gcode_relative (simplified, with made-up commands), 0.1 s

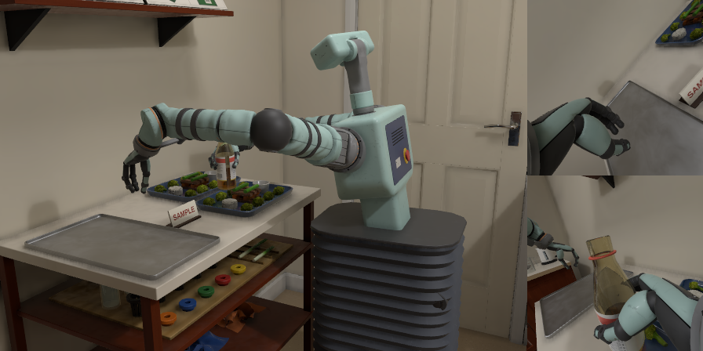R 433 194 154, -32 77 -56, 92 38 0, 42, tips 12 9 105, 20 62 105, 5 66 105. L 492 511 158, 0 0 -100, -100 9 0, 18, tips 13 -24 105, 21 -54 106, 5 -54 106. Base. Camera -373 1492 508, 45 -86 -25, -89 -46 -2

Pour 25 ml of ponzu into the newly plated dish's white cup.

T1 G91 G1 X9.0 Y-20.8 Z0.0 A-3.3 B-1.3 C-3.6 S27.4
T2 G91 G1 X0.0 Y0.0 Z0.0 A0.0 B0.0 C0.0 S17.5
